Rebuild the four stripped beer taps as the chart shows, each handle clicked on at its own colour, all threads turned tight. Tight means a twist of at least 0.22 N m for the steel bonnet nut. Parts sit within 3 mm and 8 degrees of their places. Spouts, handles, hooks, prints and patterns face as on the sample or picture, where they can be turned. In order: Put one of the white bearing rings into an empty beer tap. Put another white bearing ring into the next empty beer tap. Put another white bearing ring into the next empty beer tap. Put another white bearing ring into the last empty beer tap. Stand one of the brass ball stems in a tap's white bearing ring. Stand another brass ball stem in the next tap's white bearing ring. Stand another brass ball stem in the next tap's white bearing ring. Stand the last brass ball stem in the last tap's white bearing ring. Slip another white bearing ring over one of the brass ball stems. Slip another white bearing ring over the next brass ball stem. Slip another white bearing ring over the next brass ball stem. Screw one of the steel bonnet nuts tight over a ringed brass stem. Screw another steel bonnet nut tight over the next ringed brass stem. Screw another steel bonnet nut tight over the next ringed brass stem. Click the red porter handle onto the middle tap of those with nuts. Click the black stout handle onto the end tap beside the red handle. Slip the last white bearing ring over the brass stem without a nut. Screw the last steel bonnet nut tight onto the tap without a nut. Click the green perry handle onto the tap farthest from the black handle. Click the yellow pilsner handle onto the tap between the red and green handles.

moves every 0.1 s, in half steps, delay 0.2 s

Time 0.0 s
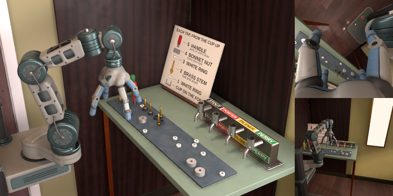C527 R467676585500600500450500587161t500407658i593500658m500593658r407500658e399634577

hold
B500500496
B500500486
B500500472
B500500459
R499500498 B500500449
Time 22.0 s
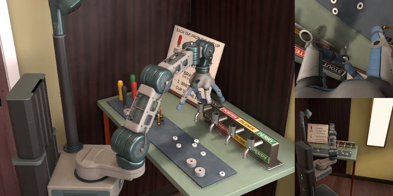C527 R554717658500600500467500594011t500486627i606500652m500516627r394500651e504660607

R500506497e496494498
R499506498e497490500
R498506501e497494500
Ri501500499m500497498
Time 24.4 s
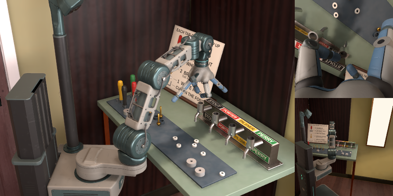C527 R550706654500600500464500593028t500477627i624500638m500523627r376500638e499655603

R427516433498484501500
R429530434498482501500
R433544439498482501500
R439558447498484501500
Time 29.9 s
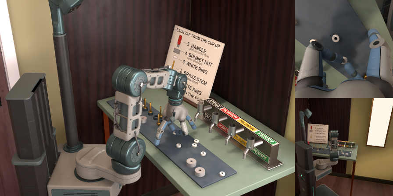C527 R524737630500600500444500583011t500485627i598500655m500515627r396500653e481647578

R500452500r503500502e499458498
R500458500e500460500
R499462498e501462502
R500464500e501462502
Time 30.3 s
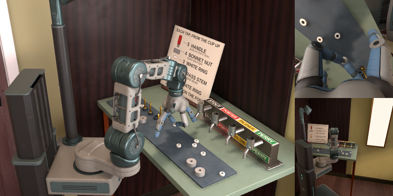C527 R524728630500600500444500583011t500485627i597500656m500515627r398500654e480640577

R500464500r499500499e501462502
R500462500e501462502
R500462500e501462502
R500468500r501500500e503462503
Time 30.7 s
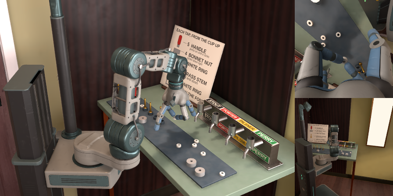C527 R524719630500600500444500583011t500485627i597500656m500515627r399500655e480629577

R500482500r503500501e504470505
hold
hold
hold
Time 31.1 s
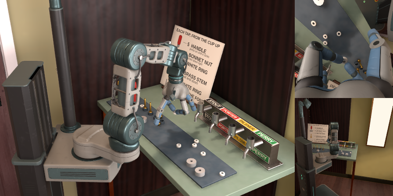C527 R524714630500600500444500583011t500485627i597500656m500515627r401500655e481624578

hold
R500496500
R503486500
R506470501
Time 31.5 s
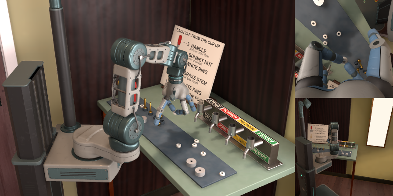C527 R524714630500600500444500583011t500485627i597500656m500515627r402500655e481624578

R518452501
R538442503
R565444507
R587452509
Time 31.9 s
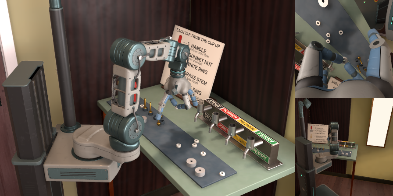C527 R527706630500600501444500583011t500485627i597500656m500515627r402500655e480623577

R602468508
R607484508499500498500
R604500508
R597512509
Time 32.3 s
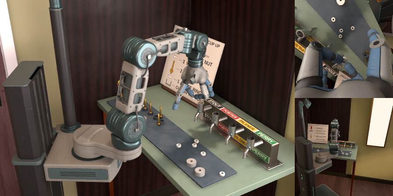C527 R549697632500600500444500583011t500485627i597500656m500515627r402500655e493626587

R577526507
R556536506
R531534500
R512526498
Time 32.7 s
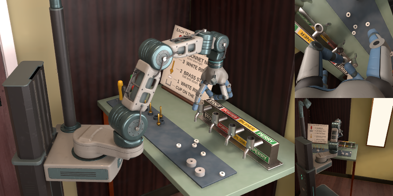C527 R566702634499600500444500583011t500485627i597500656m500515627r402500655e506632595

R500514500
hold
hold
hold
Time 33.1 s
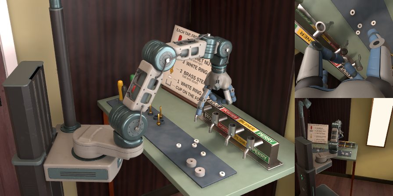C527 R567705634500600500444500583011t500485627i597500656m500515627r402500655e507633595

R500518500
R500536500r501500500
R502540499t500502499m500497498e509512498
R502532499i501500500r499500500
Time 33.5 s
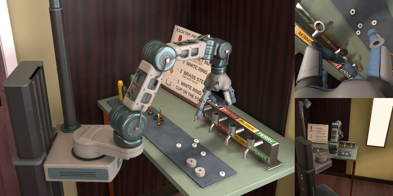C527 R567709634500600500444500583011t500485627i597500656m500515627r402500655e507633595

R500526500i503500499r497500499
R498520501i504500498r496500498
R500512500i504500498r496500498
R502506499i504500498r496500498
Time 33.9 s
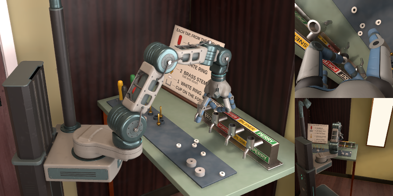C527 R567715634500600500444500583011t500485627i599500655m500515627r401500655e508635595

Ri504500498
Rm500498498r497500498
Ri503500499
Rt500501499i502500499r498500499
Rr498500499
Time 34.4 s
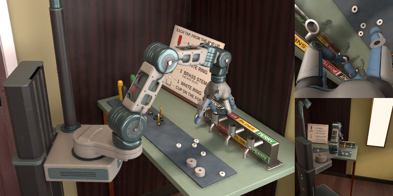C527 R567716634500600500444500583011t500485627i604500652m500515627r396500653e508635595

R498502501
R498506501
R500506500
R500506500
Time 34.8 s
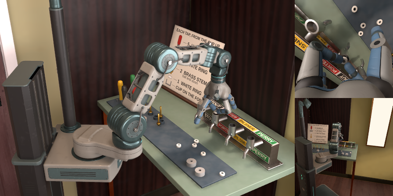C527 R567717634500600500444500583011t500485627i606500652m500515627r394500651e508635595

R499506498
R500506500
R500504500
hold
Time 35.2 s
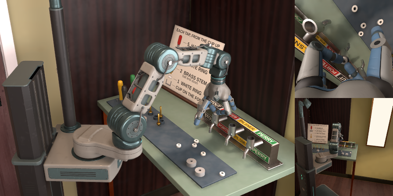C527 R567718634500600500444500583011t500485627i606500652m500515627r394500651e509635595

hold
hold
Rm500499499
Rt500501500m500501500
Rt500498500m500502500
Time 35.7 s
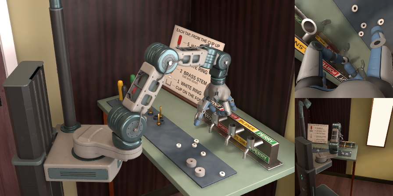C527 R567718634500600500444500583011t500485627i606500652m500515627r394500651e509635595

Rt500495500m500505500
Rt500491500i505500497m500507500r495500497
Ri512500492r489500493
Ri514500490r486500490
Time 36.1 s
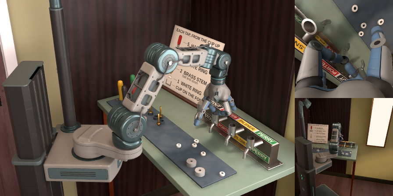C527 R567718634500600500444500583020t500481627i606500651m500519627r394500651e509635595

Ri513500490r488500491
Rr491500493
R500498500i505500495
R500492500i503500497r497500497
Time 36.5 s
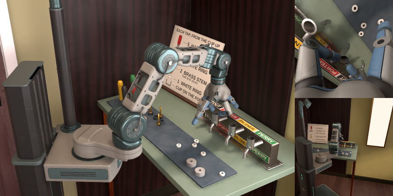C527 R567718634500600500444500583028t500476627i621500641m500523627r380500641e509635595

R500480500
R492466496r499500499
R477454490498498501500
R452460479500496500500
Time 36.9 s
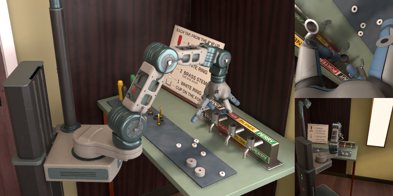C527 R567714633500600500444500583028t500476627i623500638m500523627r376500639e507634595

R424482466500494500500
R409504458501492502500
R408522456500490503500
R410538459498488501500
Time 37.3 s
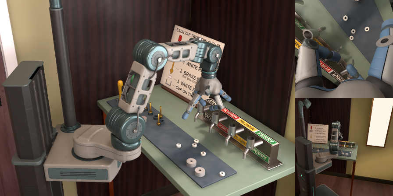C527 R555709628501600500441501581028t500476627i623500638m500523627r376500638e499629589

R413548462498488501500
R422560468501490502500
R437570473501492502500
R455572480500492503500
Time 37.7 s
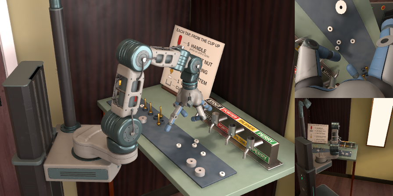C527 R536718620501600500434501575028t500476627i623500638m500523627r376500638e485625578

R474566487
R488552494500496500500
R495536497
R499520498500500500500
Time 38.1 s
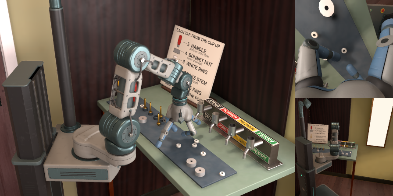C527 R527734616500600500430500572028t500476627i623500638m500523627r376500638e484625577

hold
hold
hold
hold
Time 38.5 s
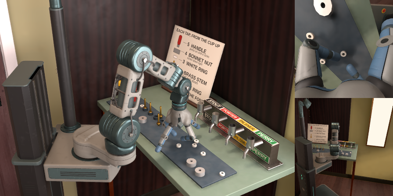C527 R527737616500600500430500572028t500476627i623500638m500523627r376500638e485626578

R501518502
R501534502
R500536500
R500530500
R500524500
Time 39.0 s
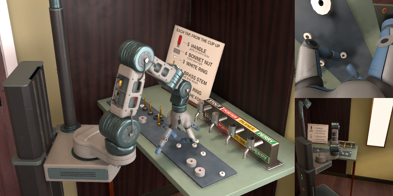C527 R527742616500600500430500572028t500476627i623500638m500523627r376500638e488627581

R500518500
R499512498
R500506500
hold
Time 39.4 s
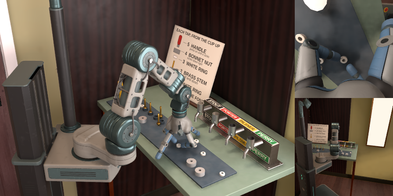C527 R527746616500600500430500572028t500476627i623500638m500523627r376500638e491628583

R500502500
hold
R500500500
Rt500506500m500495500
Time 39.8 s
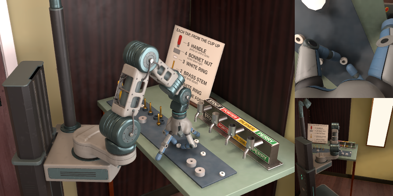C527 R527747616500600500430500572028t500476627i623500638m500523627r376500638e491629583

Rt500504500m500498500
Rt500502499i499500502m500497499r501500501
Rt500504500i501500500m500496501r500500499
Rt500505500r500500499
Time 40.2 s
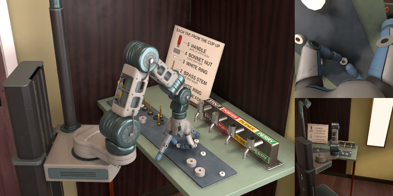C527 R527747616500600500430500572021t500480627i623500638m500520627r376500638e491628583

Rm500496501r500500499
Rm500495500
Rt500500499m500498498r500500501
Rt500501498i497500503m500497497r501500502
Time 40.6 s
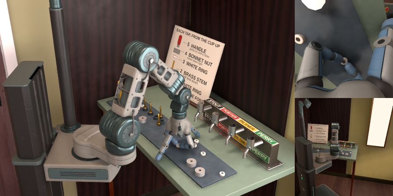C527 R527747616500600500430500572014t500484628i624500638m500517628r377500638e491628583

Ri495500505r503500503
Rt500502499i494500505m500497498r507500506
Ri495500504
Ri495500504r507500505
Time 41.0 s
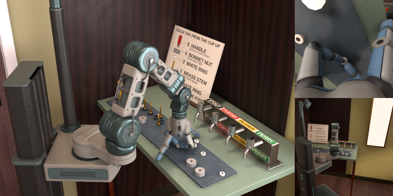C527 R527747616500600500430500572012t500485626i622500640m500515626r378500640e491628583

Rt500502499i493500505r507500505
Ri493500505m500497498r507500505
R499502498t500503498i493500505r507500505
R500500500i493500505m500496497r507500505
R500500500i493500505r507500505
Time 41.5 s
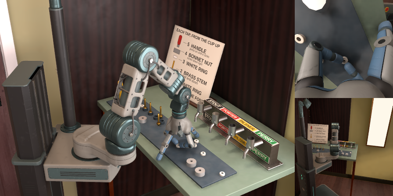C527 R527746616500600500430500572011t500485627i618500643m500515627r382500643e491628583

R500498500i493500505r507500505
R499494498i493500505r507500505
R500488500i493500505r507500505
R500480500i493500505r507500505
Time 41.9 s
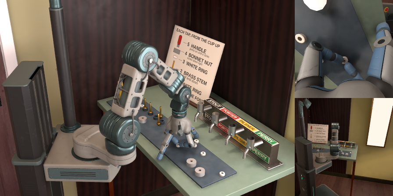C527 R527745616500600500430500572011t500485627i613500646m500515627r386500646e490628583

R502470499i493500504r507500504
R502452499i493500504r507500504
R504434499i492500504r508500504
R514418499i493500504
